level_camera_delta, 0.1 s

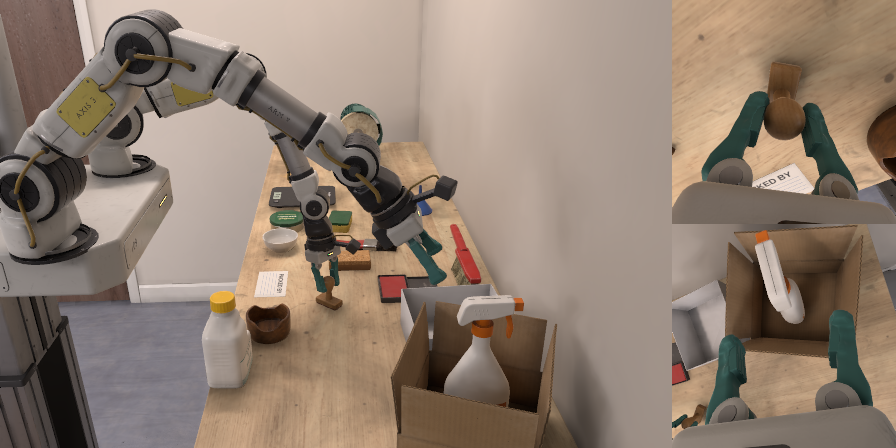R 136 423 790, 59 81 -4, -9 2 -100, 72. L -35 708 1222, 12 99 -12, -70 0 -71, 26. Camera 768, -1 41 91, 100 2 0

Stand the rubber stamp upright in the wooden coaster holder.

R500500500 L501467500500500500494
